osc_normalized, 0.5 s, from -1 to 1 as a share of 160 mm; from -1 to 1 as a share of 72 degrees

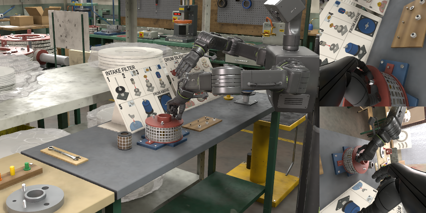R 490 -125 232, 53 -8 -84, 16 99 0, 72, tips 13 -3 104, 18 82 105, 4 81 105, -11 82 102, -23 82 89. L 505 60 82, 15 11 -98, -47 88 3, 4, tips 14 -28 90, 16 -54 90, 5 -37 58, -8 -34 51, -18 -33 46. Base. Camera 388 1690 614, 11 -95 -28, -99 -12 1

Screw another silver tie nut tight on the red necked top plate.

[0.002, 0.000, -0.001, 0.000, 0.000, 0.000, -0.79, 0.000, 0.000, 0.000, 0.000, 0.000, 0.000, 0.000, 0.000, 0.000, 0.000, 0.000, 0.000, 0.000, 0.000, 0.000, 0.000, 0.002, 0.006, -0.003, -0.006, 0.192, 1.00, 0.020, -0.133, -0.076, 0.018, 0.106, -0.060, 0.000, 0.001, 0.001, 0.000, -0.002, 0.006, 0.004, 0.001, 0.002, 0.000, 0.000, 0.000]
